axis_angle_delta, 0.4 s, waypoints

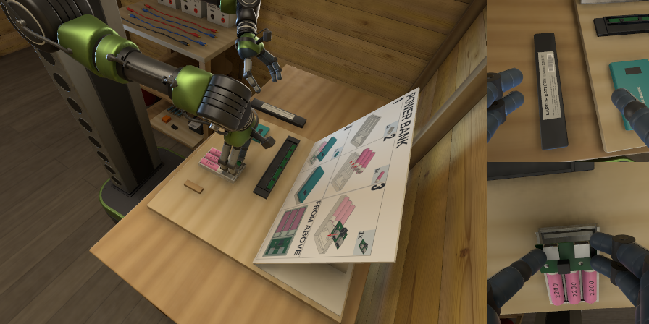R 522 -106 72, 0 0 -100, 0 -100 0, 39, tips 0 -28 145, 12 28 147, -12 28 147. L 457 190 120, 69 -14 -71, -21 -98 0, 80, tips 0 49 145, 12 -48 146, -12 -48 147. Base. Camera 695 -467 555, -25 58 -77, 87 48 8

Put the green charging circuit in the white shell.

right position: 0.0 -0.1 -2.1; rotation: -0.69 0.35 0.64 1.3; gripper: 2.4; thumb: 0.0 0.9 -0.2; index: 0.0 -0.7 -0.2; middle: 0.0 -0.7 -0.2
left position: 0.0 0.0 0.0; rotation: -0.57 0.60 0.57 0.2; gripper: 8.1; thumb: 0.0 0.0 0.0; index: 0.0 0.0 0.0; middle: 0.0 0.0 0.0
